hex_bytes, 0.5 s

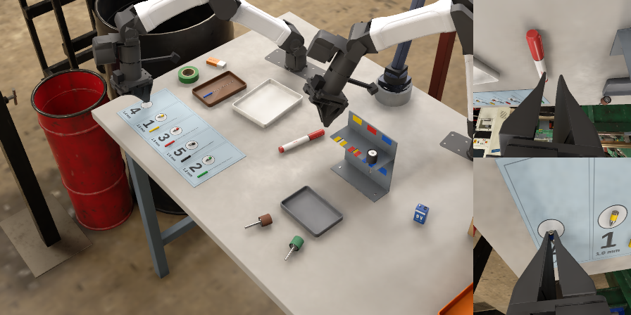R -319 1150 1395, -10 99 -11, 61 -2 -79, 6. L 171 1103 1214, -45 87 -18, 26 -7 -96, 16. Camera 1175, -4 71 70, 100 5 0

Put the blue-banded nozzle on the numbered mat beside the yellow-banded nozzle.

80D7F9870800800800F48800800800800800800C98
